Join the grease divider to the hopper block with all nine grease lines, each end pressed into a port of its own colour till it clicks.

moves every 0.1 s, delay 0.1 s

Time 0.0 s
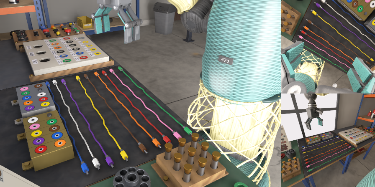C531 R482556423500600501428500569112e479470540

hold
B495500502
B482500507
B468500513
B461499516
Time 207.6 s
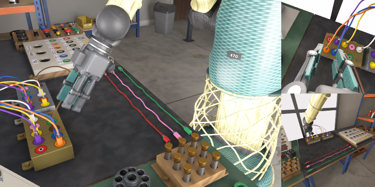C531 R453584393452581467445501583035e537461487

R496476531505484494500e455484567
R495486533506484493500e450494565
R495493534508485491500e446503562
R495497535510486491500e447510558
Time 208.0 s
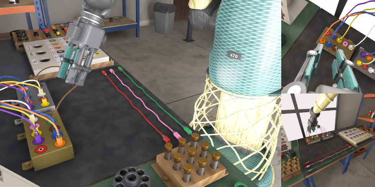C531 R451576407468588465428501569035e518457514

R495499536511486491500e453514552
R496499538512487491500e461516545
R497499540512487492500
R497500542513487492500
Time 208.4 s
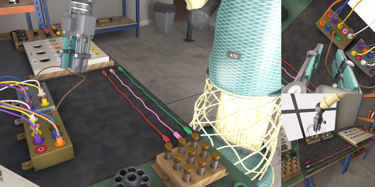C531 R450575421483595474417501556035e504461530

R497500543513488493500
R498500543513488494500
R499500544514487494500
R500501544514487495500
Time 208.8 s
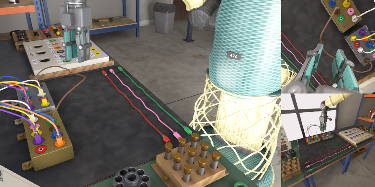C531 R449575442497600492407500537035e496466546

R500502543515488496500e494503514
R501502543515488496500e496502511
R501502543515488496500e500500508
R502503543515488497500e503498506
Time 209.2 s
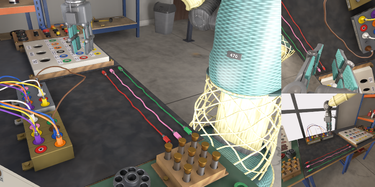C531 R449575460503599512402500519035e494466552

R503505542515487498500e504497505
R503508543515487499500e504497503
R503511543515488500500e505496502
R504513542515488501500e506495500
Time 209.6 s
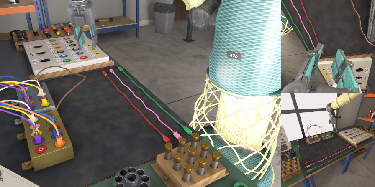C531 R450578478500595532400500501035e496465555

R505515541515488501500e506495496
R506518539516487501500e506495492
R506521536515487502500e510492481
R506523533515488503500e513491473
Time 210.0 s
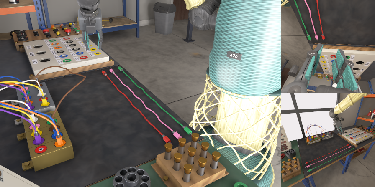C531 R453586495491586551402500482035e499462552

R507525529515488504500e509495470
R507529527515488504500e504500467
R507532524514488505500e501503460
R507533521515489506500e498507452
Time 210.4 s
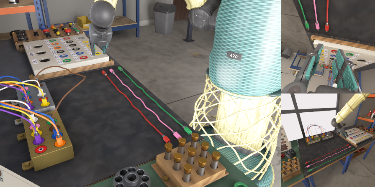C531 R455598507475572565406500465035e502462538

R507533517515491507500
R506534514515493507500
R505531510515495507500
R504527505513496506500e494529441
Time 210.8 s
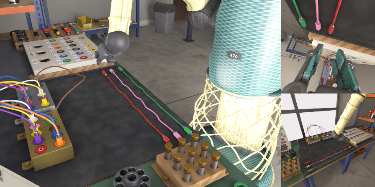C531 R458612514461553576411500454035e500470511

R504522501511498505500e493528453
R502518499508499505500e494526462
R501513498506500504500
R501508499504500502500
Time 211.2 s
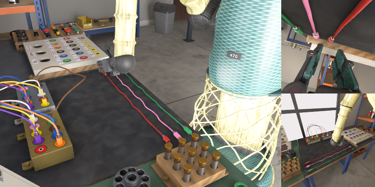C531 R459620514456539581412500453035e498481494

hold
hold
hold
hold
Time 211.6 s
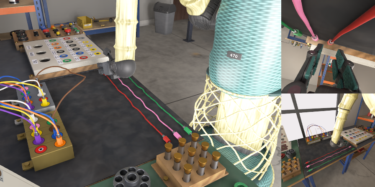C531 R459621514456538581412500452035e498482492

hold
hold
R501500499
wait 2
R500499500500501500484
R500499501500503500500
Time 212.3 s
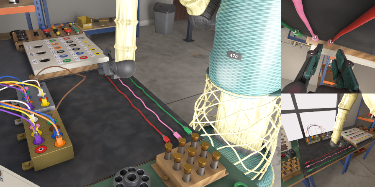C531 R459621513456538581412500453035e498482492

R500500501500504500500
R500503501501504500500
R501506501501504500500
R500509501
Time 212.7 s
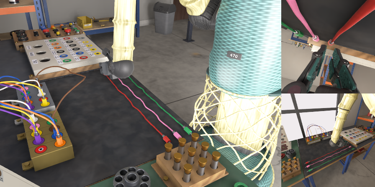C531 R459622514461537584409500458019e496484491

R500509501
R500507500
R501505500
hold
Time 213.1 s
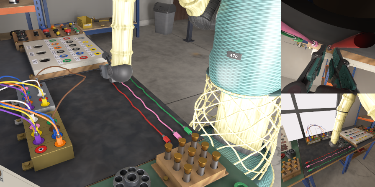C531 R459625514462537585409500459019e494487489

hold
R500501500500500500490
R500501500500500500490
R500501500499500500491
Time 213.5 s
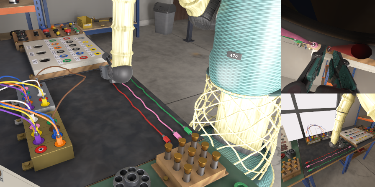C531 R459625514462537585409500459012e495487489

R500500500499500500495
R500500500500500500495e497501504
R500500500500500500495e497501503
R500499500
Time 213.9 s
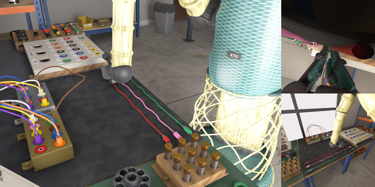C531 R459625514462537585409500459008e494487490

R500492500497500499500
R499483499495501498500
R496474496492502497500
R493469492490504496500e505469549
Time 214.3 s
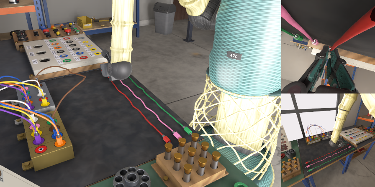C531 R458621514463542583408500460008e496479498

R489466488487507495500
R487466487486509495500
R485467485486510495500
R485469483487511496500e497489546
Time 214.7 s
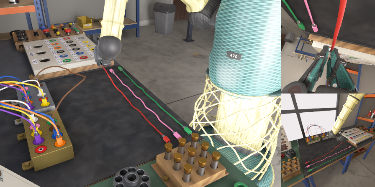C531 R454606508476560576405499470008e498468522

R483471482487511497500e495494540
R482473481487512498500e495497533
R483473478487512498500e495500527
R482473476487512499500e495501523
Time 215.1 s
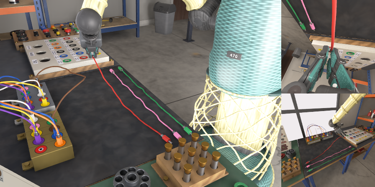C531 R446594500491575565401499487008e496466538

R481473476487512499500e495502519
R481474476487512500500e495503516
R482477475487512501500e494504514
R483479475487512501500
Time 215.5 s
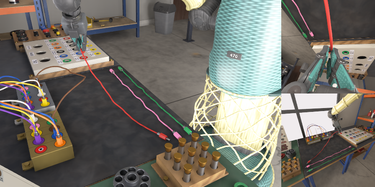C531 R438583489502587550400500505008e493467545

R483483475487512502500
R483486475487513503500
R484489474486513503500
R484492474486512503500
